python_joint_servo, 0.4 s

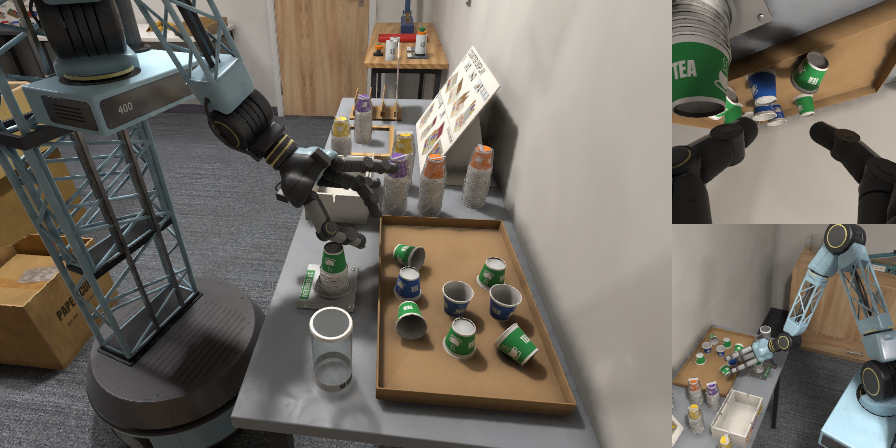R joints 39 47 30 136 -7 -43 -101, 689 -49 966, 76 12 -64, 4 97 23, 49, tips 0 -37 176, 30 123 159, 0 35 178, -30 124 157. Torso joints 620. Base. Camera 896 -613 1387, -34 74 -58, 91 41 -2
arm.servo_j([0.680, 0.825, 0.530, 2.370, -0.117, -0.744, -1.768])
arm.gripper.move(0.049)
arm.move_thumb(0.000, -0.037, 0.176)
arm.move_index(0.030, 0.123, 0.159)
arm.move_middle(0.000, 0.035, 0.178)
arm.move_ring(-0.030, 0.124, 0.157)
torso.move(0.620)
base.move(0.000, 0.000, 0.000)

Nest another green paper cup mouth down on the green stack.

arm.servo_j([0.440, 0.785, 0.435, 2.216, 0.248, -0.461, -1.811])
arm.move_index(0.030, 0.126, 0.156)
arm.move_ring(-0.030, 0.124, 0.158)
torso.move(0.619)
